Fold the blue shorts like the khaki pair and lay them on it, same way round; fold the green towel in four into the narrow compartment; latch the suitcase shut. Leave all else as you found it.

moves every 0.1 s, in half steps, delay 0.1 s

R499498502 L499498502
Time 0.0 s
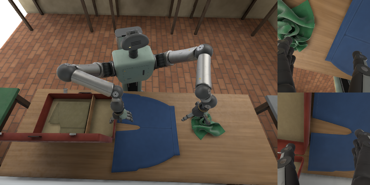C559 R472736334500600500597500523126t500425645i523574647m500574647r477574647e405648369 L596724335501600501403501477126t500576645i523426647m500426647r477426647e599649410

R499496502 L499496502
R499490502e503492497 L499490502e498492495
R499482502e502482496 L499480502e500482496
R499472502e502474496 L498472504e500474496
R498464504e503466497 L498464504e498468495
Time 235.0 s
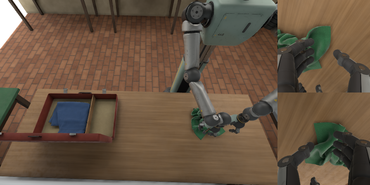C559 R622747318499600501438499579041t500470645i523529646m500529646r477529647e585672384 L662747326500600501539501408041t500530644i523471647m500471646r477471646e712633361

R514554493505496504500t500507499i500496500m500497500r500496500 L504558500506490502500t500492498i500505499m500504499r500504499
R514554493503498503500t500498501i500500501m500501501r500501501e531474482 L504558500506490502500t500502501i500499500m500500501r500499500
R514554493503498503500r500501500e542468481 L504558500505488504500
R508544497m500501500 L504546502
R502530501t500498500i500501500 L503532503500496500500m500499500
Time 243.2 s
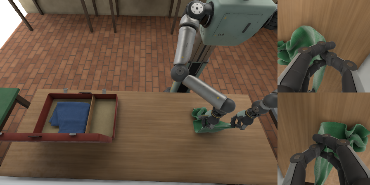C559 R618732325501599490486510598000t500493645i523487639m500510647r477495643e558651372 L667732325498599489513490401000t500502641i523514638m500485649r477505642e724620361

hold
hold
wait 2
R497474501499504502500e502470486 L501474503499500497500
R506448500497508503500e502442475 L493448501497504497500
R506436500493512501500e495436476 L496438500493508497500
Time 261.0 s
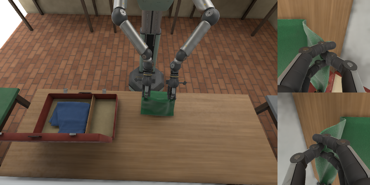C559 R516728379495571430505571571000t500493644i523487639m500510648r477495643e471629465 L563729376495571430495430429000t500502641i523515638m500485648r477509641e614628464

R507532542 L509532536500502500500
R506530539 L510532534
R506532539498502499500 L507532535498502499500
R506534539 L507534535498502499500
R505532536500502500500 L507534535e511530511
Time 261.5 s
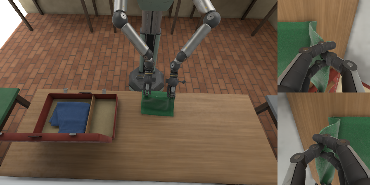C559 R519738389494570429506571570000t500493644i523487638m500510648r477495643e471635466 L565738385494571430493429430000t500502641i523515638m500485648r477509641e618633466

R505534536 L508536533500502500500e514536514
R505534535500502500500e500538511 L507536531e509534515
R505536535500502500500 L507536531
R502536533 L505538530500502500500
R502536531500502500500 L503538529e500530511
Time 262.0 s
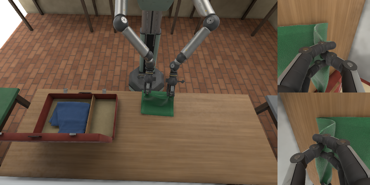C559 R520747397493571430507571570000t500493644i523487638m500510648r477495643e471641468 L566747392493571430493429430000t500502641i523515638m500485648r477509641e621639469

R502538531500504500500 L504538528e506538517
R504538532 L507540526500502500500
R503538529498502499500 L507540526
R501540529 L505540526498502499500e496536516
R499540528500502500500 L503540525e498542521
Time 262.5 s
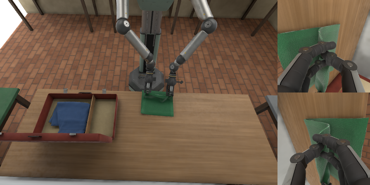C559 R521759405491570430508571570000t500493644i523487638m500510648r477495643e475650472 L568759400491571430491430430000t500502641i523515638m500485648r477509641e622649473

R501542529 L504542523500502500500e496540520
R501538524500504500500 L502540520e488532513
R500524515 L501524513e487518505
R498506506 L500506504
hold
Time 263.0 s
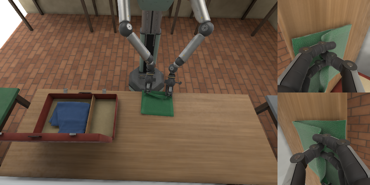C559 R522767410490571430510571570000t500493644i523487638m500510648r477495643e478656475 L568767403490571430490430430000t500502641i523515638m500485648r477509641e621655476

hold
R494500509499498497500 L499500508496498498500
R492500514496496494500e478502500 L500500515495498496500
R491500516496496494500e473506502 L500502517496496494500
R491502518496496494500e475506503 L500500515496496494500
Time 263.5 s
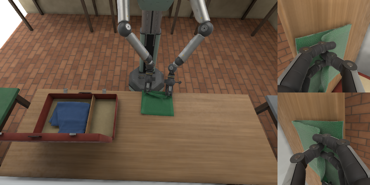C559 R522767412493570429510571569000t500493644i523487638m500510648r477495643e474656475 L568768406493570429489428431000t500502641i523515638m500485648r477509641e620656476

R491502518496496494500e478504502 L500502517496496494500
R490500515495498496500i500500501r500491495e480504502 L500500515498496495500m500527489
R490498509497498497500t500518488i500510504m500486494r500501499e484504502 L501500509497496497500t500489492i500489504m500518492r500495501
R494496504t500495497i500523507m500504498r500519503e486504503 L502496501t500510501i500473508m500500497r500477505
R494494498t500478500i500537507m500517499r500529503e488506504 L503494497t500526503i500461508m500488498r500471505
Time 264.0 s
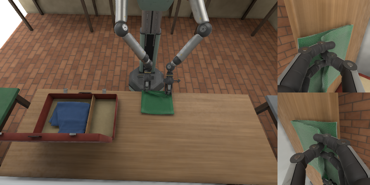C559 R521768415498568427511573568000t500493644i523491640m500511648r477497643e470657475 L568768408497568427489427433000t500503641i523511640m500485648r477506641e619657477

R494494498t500475501i500532505m500518499r500526503e490508504 L502494496t500529504i500466505m500485498r500466504
R499492497t500477502i500522502m500517500r500524501 L499494497t500526503i500471502m500485499r500471502
R499492497t500488501i500512501m500509500r500512501 L496496500t500513501i500476500m500487499r500485501
R501494498t500496500i500509500m500506500r500505500 L497498503t500504500i500479500m500490499r500490500
R501496498i500507500m500504500 L497500503i500482500m500493500r500493501
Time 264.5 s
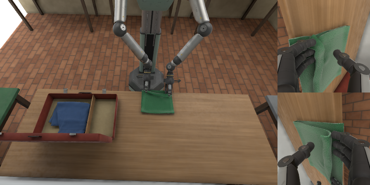C559 R520766414498568427511573568041t500469645i523525646m500528646r477528647e467657476 L568766407498568426489427433043t500531645i523473645m500470646r477472646e620657476

R499496497i500506500r500501500 L497502501i500484501
R499496497m500503501 L497502503i500486502m500498501
R499496497i500504501 L497500503i500488502m500500501
R499494497m500501501 L497500501i500489502m500502501r500499500
R499494497i500502501 L497500501i500490503m500503501r500500501
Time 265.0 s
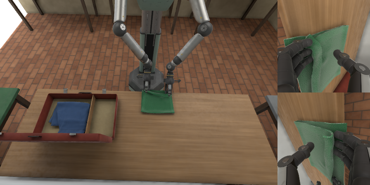C559 R520765413498568427511573568045t500469645i523531647m500532647r477529647e467657475 L568765406498568427489427433048t500531645i523467645m500465646r477467647e620656476

R498494495m500499500 L497500501i500491503m500504501r500501501
Ri500499500m500498500 L498500499i500493503m500505500r500502500
R498496499m500497500 L497498501m500505500r500503499
R500496515i500498500 L498498514i500495502m500505500
R501496529i500498500 L499500530
